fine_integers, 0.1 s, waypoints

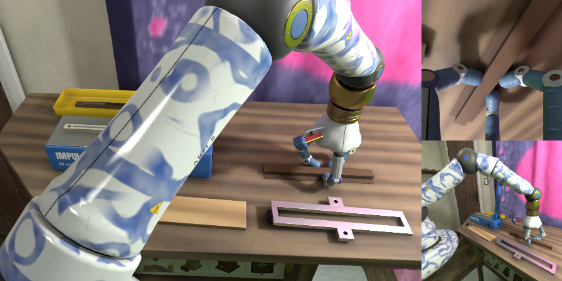R 530 -316 0, 1 -1 -100, 99 15 1, 22, tips 0 -21 132, 15 10 131, -15 10 130. Base. Camera -34 -162 527, 75 12 -65, 18 -98 3
53002,-31586,41,20463,23691,6,2190,0,-2090,13185,1486,1018,13059,-1469,1029,13043,0,0,0

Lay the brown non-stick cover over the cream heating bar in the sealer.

53014,-31602,41,20359,23782,7,748,0,-1525,12933,1302,713,12898,-1249,631,12902,-14,-2,0
